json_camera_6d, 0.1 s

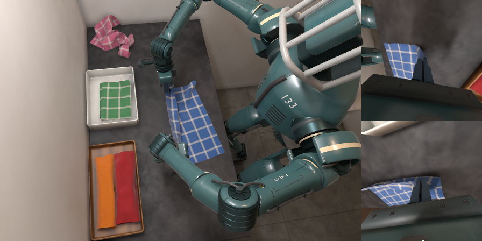R -59 -130 1136, 4 57 82, -17 -81 57, 3. L -9 134 1017, 23 28 93, -96 19 18, 2. Camera 1063, 6 -42 -91
{"right": {"position": [-0.059, -0.130, 1.136], "rotation": [-0.986, 0.157, -0.063, -0.165, -0.808, 0.565], "gripper": 0.003}, "left": {"position": [-0.009, 0.134, 1.017], "rotation": [0.124, 0.941, -0.316, -0.965, 0.189, 0.183], "gripper": 0.002}}

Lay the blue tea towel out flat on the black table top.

{"right": {"position": [-0.075, -0.123, 1.147], "rotation": [-0.986, 0.148, -0.079, -0.167, -0.826, 0.538], "gripper": 0.000}, "left": {"position": [-0.025, 0.143, 1.027], "rotation": [0.124, 0.941, -0.316, -0.965, 0.188, 0.181], "gripper": 0.000}}
